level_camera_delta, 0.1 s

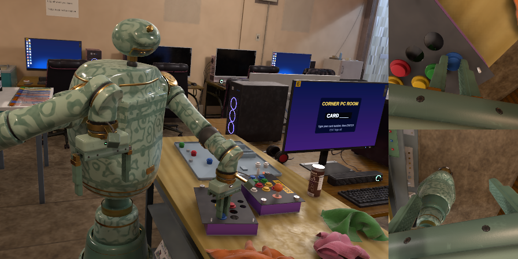R -191 352 730, 1 100 1, -73 1 -68, 110. L 133 558 991, 0 100 0, -74 0 -67, 19. Base. Camera 1463, 2 27 96, 100 -7 0

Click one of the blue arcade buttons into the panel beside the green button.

R500500500 L500498500500500500515 B500500500
